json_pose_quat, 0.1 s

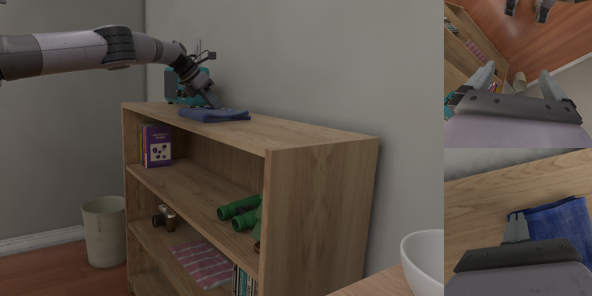R 625 -599 931, 40 -54 -74, -76 -65 6, 3. L 338 -44 1206, 0 0 -100, 0 100 0, 94. Camera -438 -872 1037, 95 23 -21, 24 -97 3
{"right": {"position": [0.625, -0.599, 0.931], "rotation": [0.177, 0.853, -0.378, 0.314], "gripper": 0.003}, "left": {"position": [0.338, -0.044, 1.206], "rotation": [0.000, 0.000, 1.000, -0.001], "gripper": 0.094}}

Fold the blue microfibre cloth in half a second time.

{"right": {"position": [0.622, -0.603, 0.930], "rotation": [0.176, 0.853, -0.379, 0.312], "gripper": 0.000}}
